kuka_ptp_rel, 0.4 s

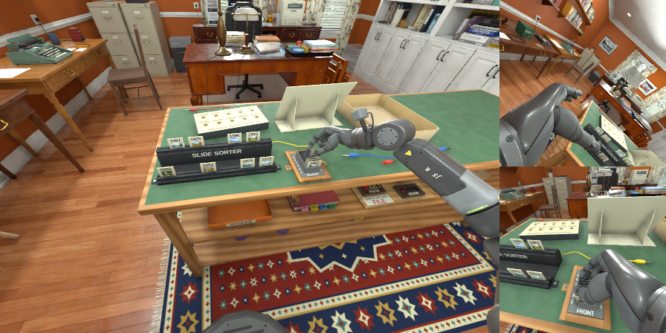R joints 51 66 -35 97 -96 51 -140, 553 -313 93, 11 62 -78, 99 -14 3, 8, tips 15 30 124, 16 63 124, 6 43 69, -10 41 60, -22 40 54. L joints 9 50 68 143 81 -86 97, 324 369 337, 71 -67 -20, -69 -73 0, 96, tips 15 12 123, 21 -106 124, 4 -106 125, -13 -107 122, -28 -104 102. Torso joints 192. Base. Head -10 37. Camera 127 -16 482, 70 -14 -70, -18 -98 2

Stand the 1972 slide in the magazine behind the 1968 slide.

R: PTP_REL {A1 1.68, A2 -9.60, A3 -2.88, A4 1.72, A5 -7.53, A6 -1.81, A7 13.77}
R: GRIP(4.8)
R: SET_thumb({thumb_x -0.5, thumb_y 1.3, thumb_z 0.0})
R: SET_index({index_x 0.0, index_y -1.2, index_z 0.7})
R: SET_middle({middle_x 0.1, middle_y 0.7, middle_z 3.4})
R: SET_ring({ring_x 0.1, ring_y 0.1, ring_z 2.0})
R: SET_little({little_x -0.5, little_y 0.4, little_z 3.4})
L: PTP_REL {A1 0.02, A2 0.00, A3 0.11, A4 0.04, A5 0.08, A6 -0.06, A7 0.03}
